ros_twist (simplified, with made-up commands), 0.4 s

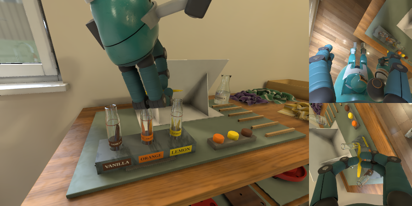R 305 -226 231, 6 -59 -81, -46 70 -54, 1, tips 0 -12 129, 12 7 130, -12 7 130. L 439 -22 428, 1 0 -100, 0 -100 0, 126, tips 0 75 145, 12 -74 147, -12 -74 147. Base. Head -46 21. Camera 173 -67 293, 65 -67 -36, -72 -70 0

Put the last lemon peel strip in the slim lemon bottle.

right_twist: {linear: {x: 0.014, y: -0.086, z: 0.045}, angular: {x: -0.41, y: 0.40, z: 0.44}}
right_gripper: {position: 0.001}
right_thumb: {thumb_x: 0.000, thumb_y: 0.000, thumb_z: 0.000}
right_index: {index_x: 0.000, index_y: 0.000, index_z: 0.000}
right_middle: {middle_x: 0.000, middle_y: 0.000, middle_z: 0.000}
left_twist: {linear: {x: 0.000, y: 0.000, z: 0.000}, angular: {x: 0.00, y: 0.00, z: 0.00}}
left_gripper: {position: 0.126}
left_thumb: {thumb_x: 0.000, thumb_y: 0.000, thumb_z: 0.000}
left_index: {index_x: 0.000, index_y: 0.000, index_z: 0.000}
left_middle: {middle_x: 0.000, middle_y: 0.000, middle_z: 0.000}
cmd_vel: {linear: {x: 0.000, y: 0.000}, angular: {z: 0.000}}
head: {pan: 0.00, tilt: 0.00}
